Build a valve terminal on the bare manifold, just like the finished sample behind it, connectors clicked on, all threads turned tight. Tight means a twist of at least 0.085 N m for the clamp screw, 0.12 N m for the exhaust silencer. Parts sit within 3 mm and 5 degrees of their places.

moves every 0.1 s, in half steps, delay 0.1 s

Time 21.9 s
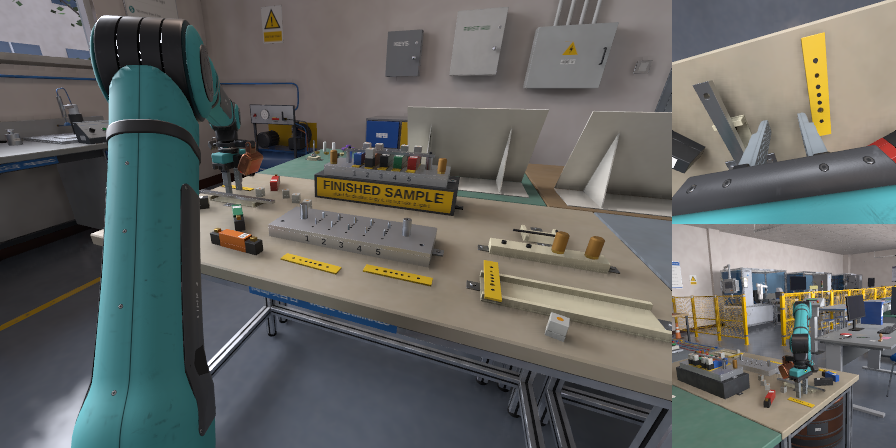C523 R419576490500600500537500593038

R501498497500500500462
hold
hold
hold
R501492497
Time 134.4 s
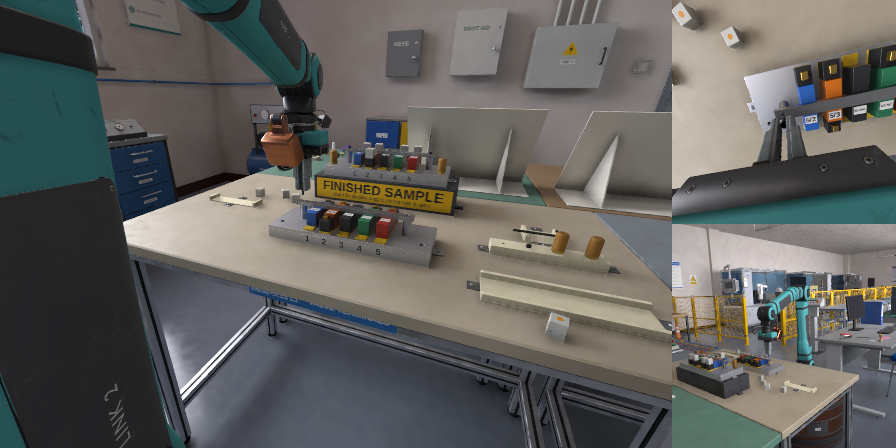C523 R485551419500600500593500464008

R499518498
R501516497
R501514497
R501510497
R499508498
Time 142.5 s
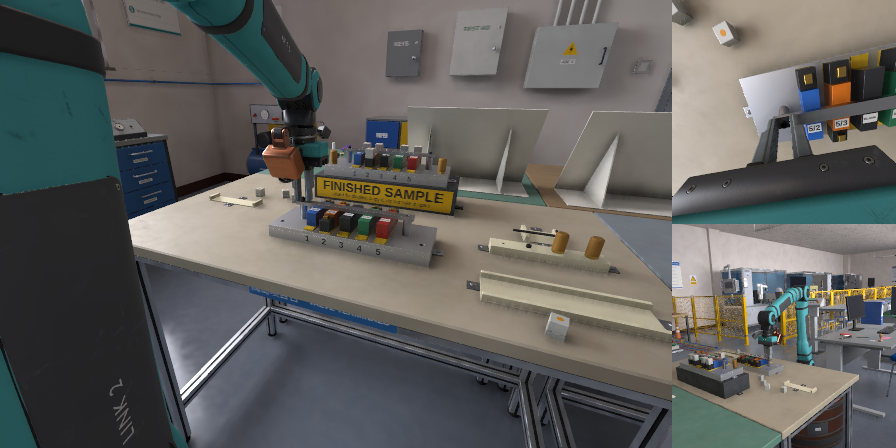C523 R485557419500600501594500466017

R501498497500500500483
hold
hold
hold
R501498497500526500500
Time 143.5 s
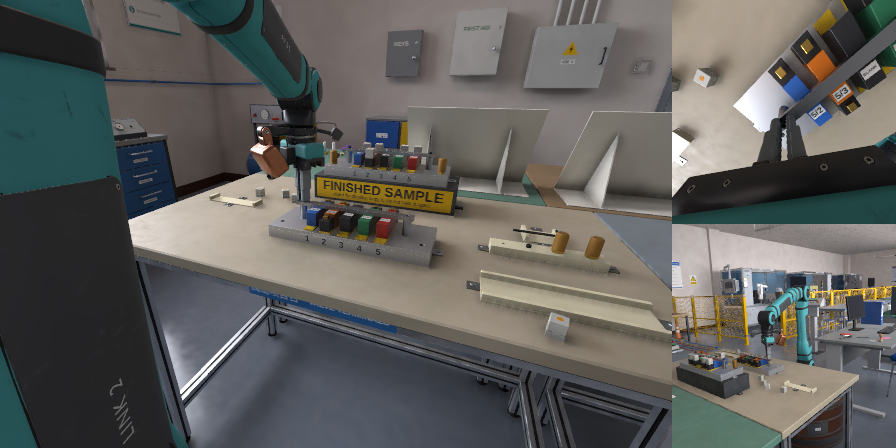C523 R485557419501600500544500410008

R499498497500634500500
R500498498500634500500
R500498498500634500500
R500498498500634500500
R499498498500634500500
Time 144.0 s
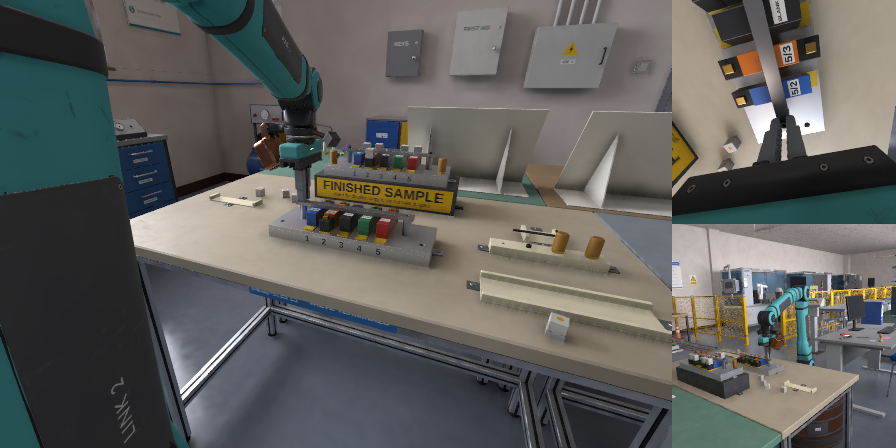C523 R485557419500600499445499416008

R499498498500634500500
R500496497501634499500
R501496498501634498500
R501496498501634498500
R500496498500634500500
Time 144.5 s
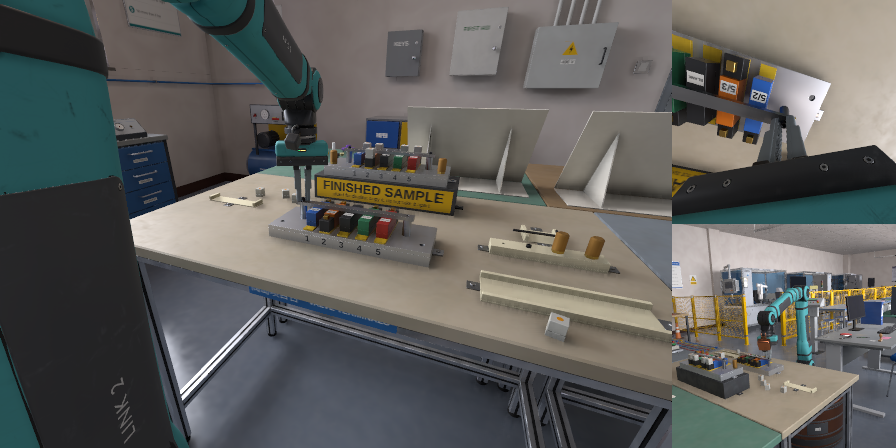C523 R485557419500600499400500505008

R500496500502634500500
R500496500500634500500
R502496499499634498500
R502496499499634498500
R501496498500634497500
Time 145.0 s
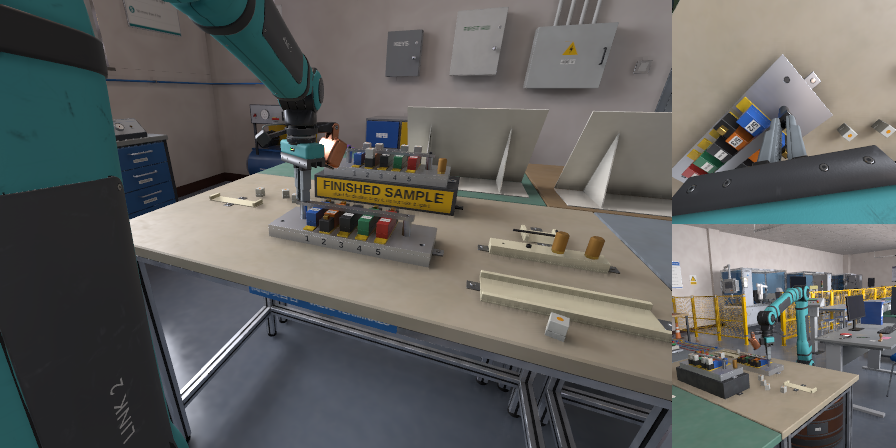C523 R485557419499600500454500589008

R501496498501636498500
R501496498501636498500
R502496498500634500500
R502496498500634500500
R501496497500634500500
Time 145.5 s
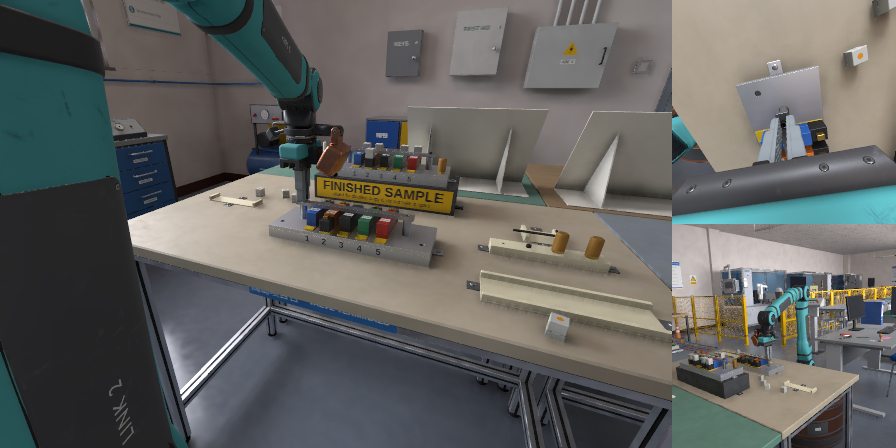C523 R485557419500600501554500584008

R501496497500634500500
R501496499500634500500
R501496498500610500500
R501496496500566500500
hold
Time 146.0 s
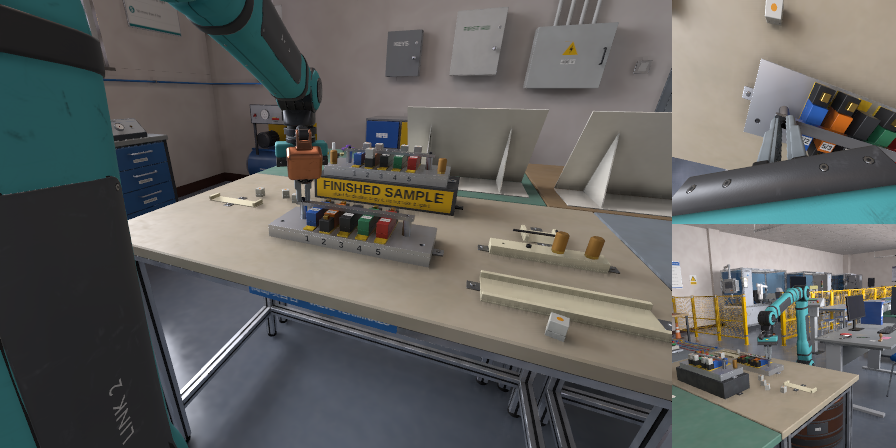C523 R485557419501600501599499510008

hold
hold
R500496498500498500510
R500496498500498500509
hold
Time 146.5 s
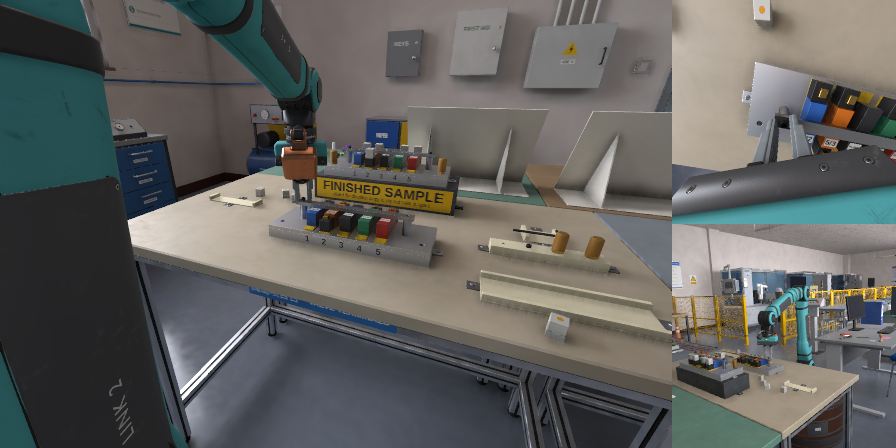C523 R485557419500600501600499509017

R500498498
R500498498500492500500
R500498498500454500500
R500498498500410500500
R500498498500376500500
R501498498500366500500
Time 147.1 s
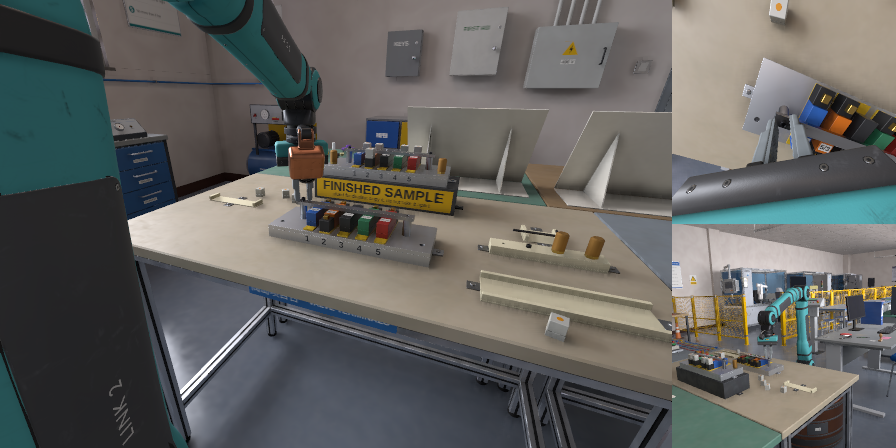C523 R485557419500600501591500541017

R499498497500366500500
R500498497500366500500
R500496497500366500500
R501496497500366500500
R500496498500366500500
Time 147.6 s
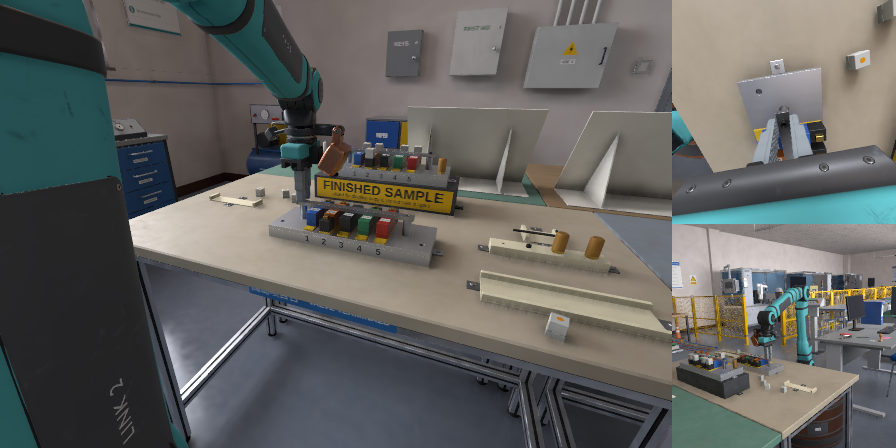C523 R485557419500600500510500599017

R500498498502366500500
R500498498502366500500
R501498498502366501500
R500498497500366500500
R499498499500366500500
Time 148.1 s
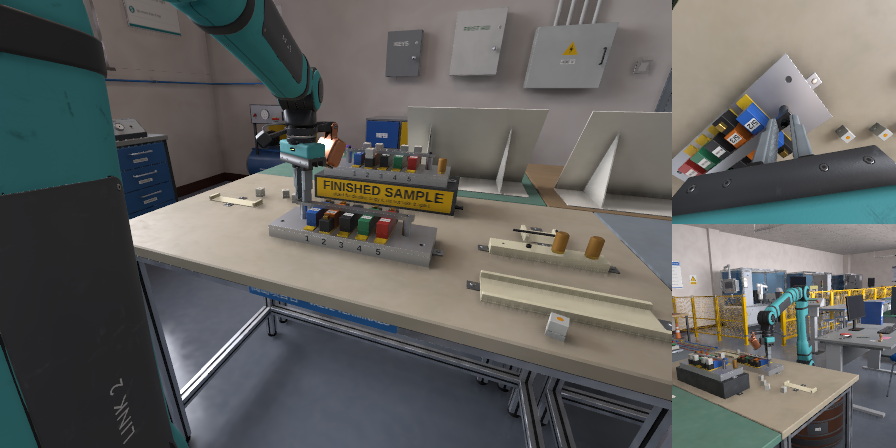C523 R485557419500600500419500559017

R501498497500366500500
R501496497500366500500
R502498498500366500500
R500498498500366502500
R501498498499366502500
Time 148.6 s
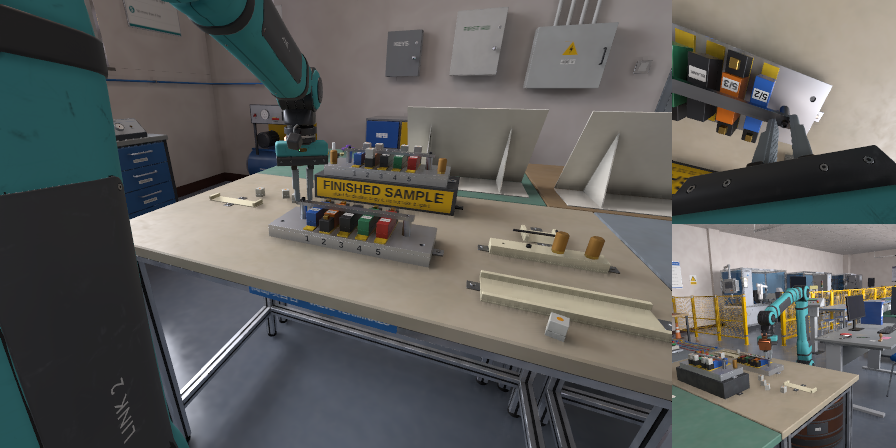C523 R485557419501600499408500460017

R501498498500366500500
R499496499501366501500
R499498498501366502500
R499498498500366500500
R502498498500366500500
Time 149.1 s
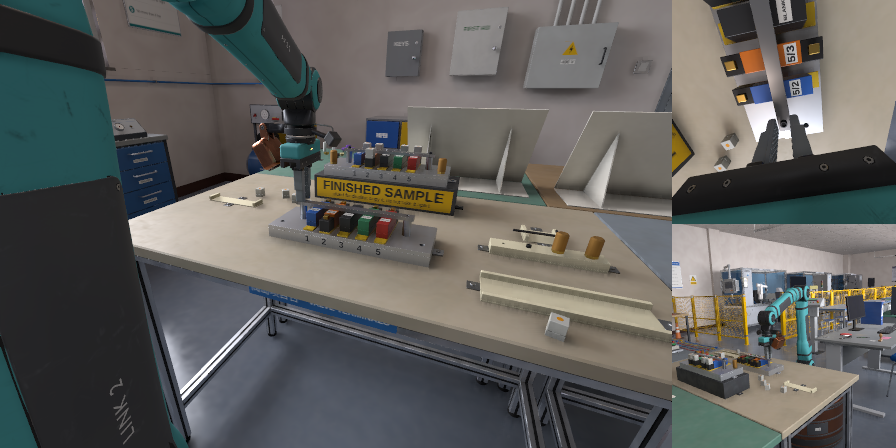C523 R485557419500600500488500401017

R500496498500366500500
R500498498500366500500
R500498500500364500500
R501498498500372500500
R501498499499412499500
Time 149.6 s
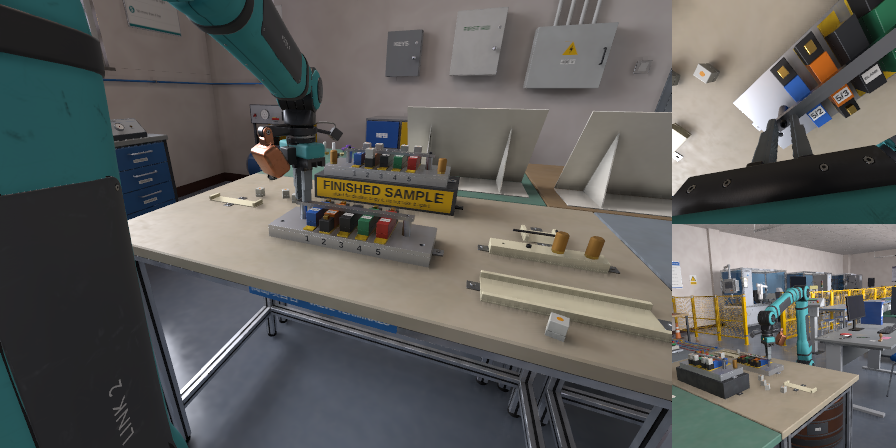C523 R485557419500600500580500440017

R501500497499458498500
hold
R499498498
R499496498500500500500
R499496498500500500483
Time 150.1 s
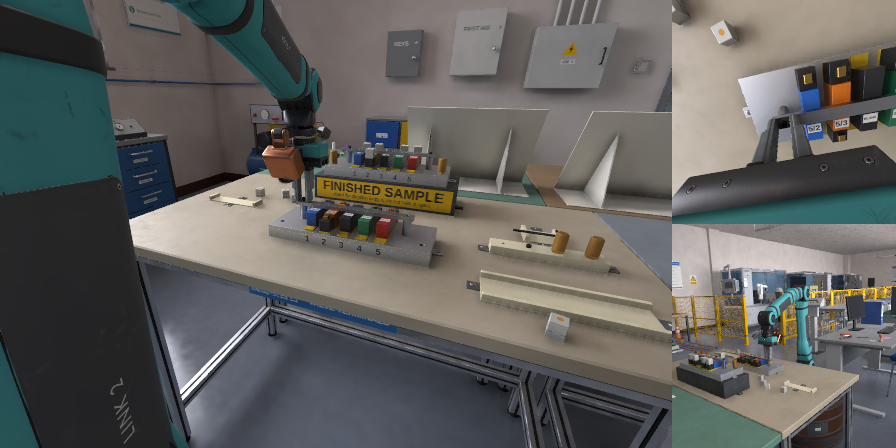C523 R485557419501600500594499465017

hold
hold
hold
R501498497500524500500
R501498497500570500500
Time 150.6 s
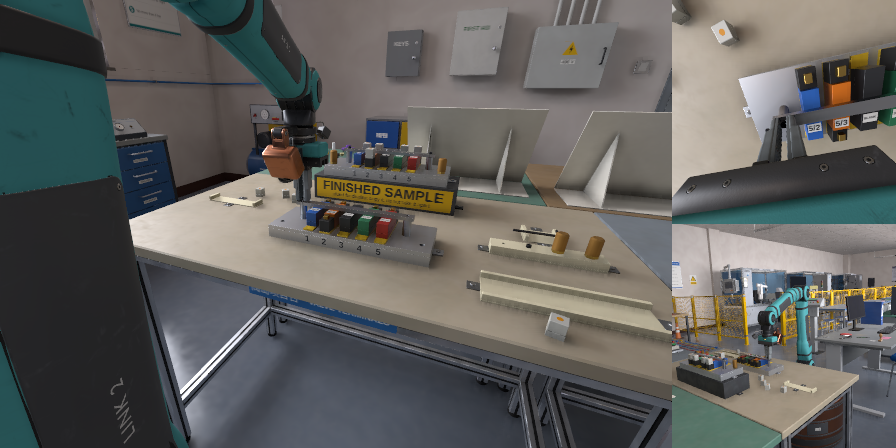C523 R485557419501600500593499463008

R501498497500610500500
R501498497500630500500
R500498497500634500500
R501498498501634498500
R501498498501634498500
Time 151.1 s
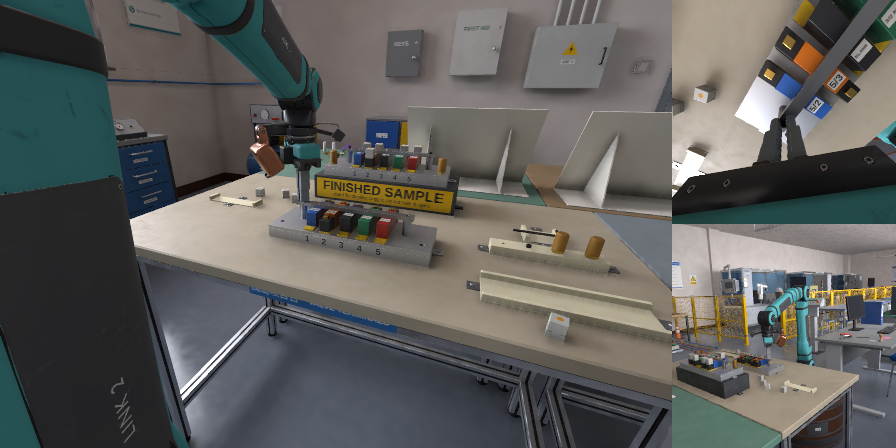C523 R485557419500600499525499403008

R500498498500634500500
R500498498502634500500
R500498498502634500500
R501498497502634499500
R501498497500634500500
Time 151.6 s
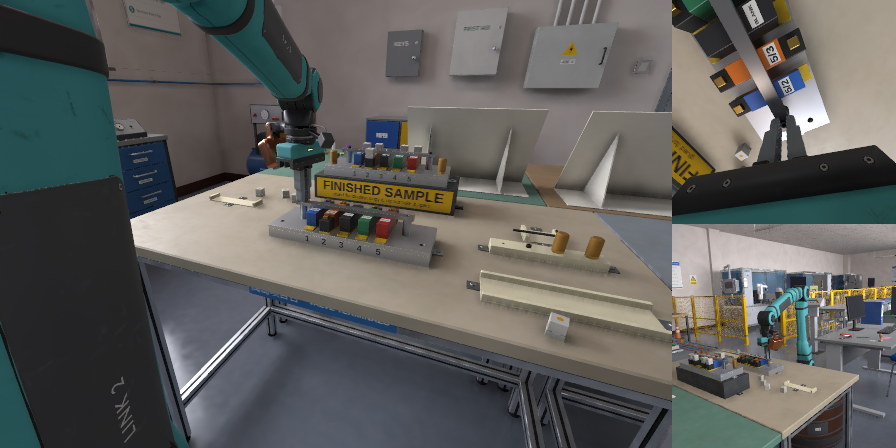C523 R485557419500600499429499430008

R500498497500634500500
R501498498500634500500
R501498498501634498500
R500498498500634498500
R500498498500634498500
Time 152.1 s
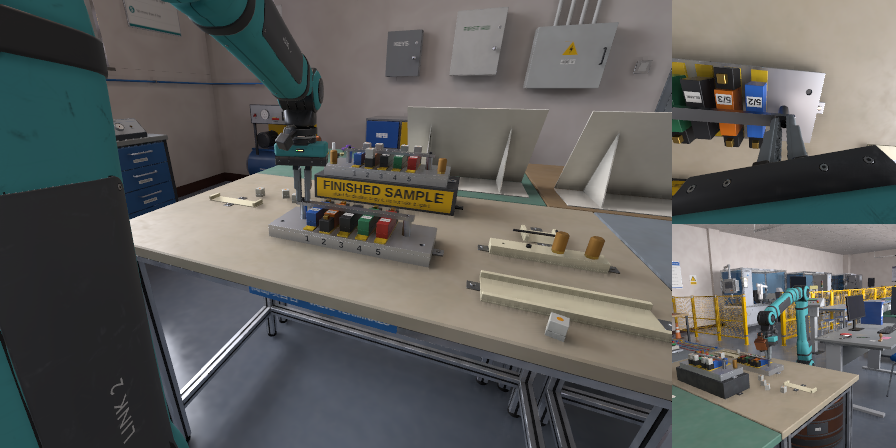C523 R485557419499600500403500526008

R501498498500634500500
R501498497500634500500
R500498497500634500500
R501498498498634499500
R501498498500634500500
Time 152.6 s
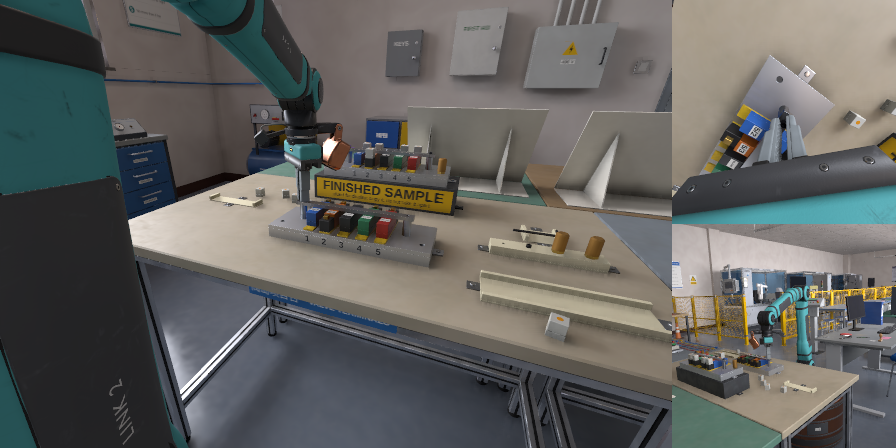C523 R485557419500600500474499596008

R501498498500634500500
R500496498500634500500
R500496498500634500500
R501496497500636500500
R501496497500634500500
